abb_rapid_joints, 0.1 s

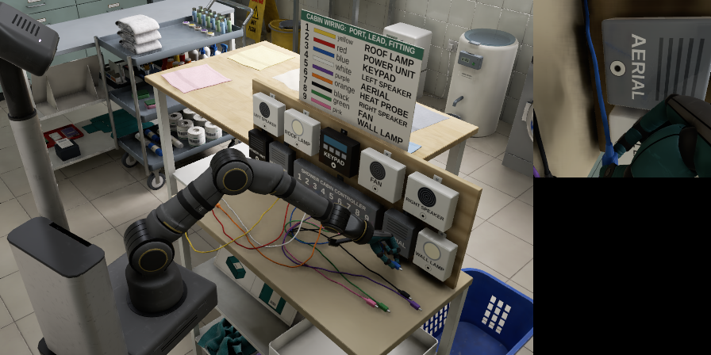R joints 34 45 -9 86 -122 10 80, 496 -443 78, -13 -67 -73, 97 -23 4, 2, tips 12 29 104, 13 50 105, 6 37 55. Torso joints 574. Base. Camera -546 -762 1054, 68 48 -56, 57 -82 -1
MoveAbsJ [33.9,45.1,-8.9,86.0,-122.1,9.5,80.4], vmax, fine, tool0;
g_MoveTo 1.9;
Set_thumb [11.8,29.0,104.4];
Set_index [13.2,49.7,104.9];
Set_middle [5.8,37.2,54.9];
Set_torso [573.8];
Set_base [0.0,0.0,0.0];

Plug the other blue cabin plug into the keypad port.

MoveAbsJ [59.0,36.4,20.8,96.4,-152.9,7.8,85.0], vmax, fine, tool0;
g_MoveTo 0.0;
Set_thumb [13.8,40.0,100.4];
Set_index [15.2,39.7,101.9];
Set_middle [5.8,38.2,52.9];
Set_base [0.1,-0.1,0.0];
